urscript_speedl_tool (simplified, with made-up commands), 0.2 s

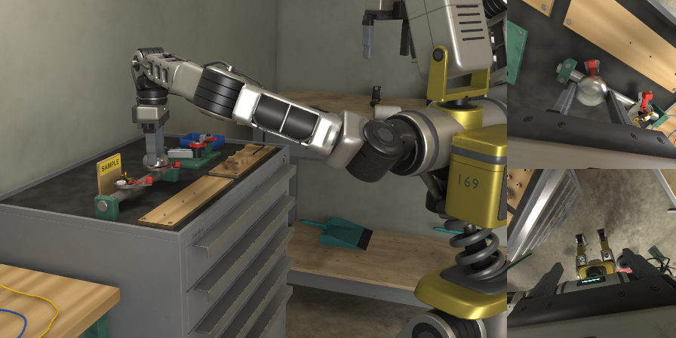R 308 154 1412, 0 100 0, 82 0 57, 110. L -218 376 1310, 1 100 0, -8 0 -100, 56. Base. Camera 453, 0 30 95, 100 -1 0

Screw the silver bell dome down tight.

right: speedl(in_tool([0.000, 0.000, 0.000, 0.00, 0.00, 0.00]), a=5)
right: rq_move(0)
left: speedl(in_tool([0.001, 0.002, 0.000, 0.01, 0.00, 1.77]), a=5)
left: rq_move(148)
set_base([0.000, 0.000, 0.00])
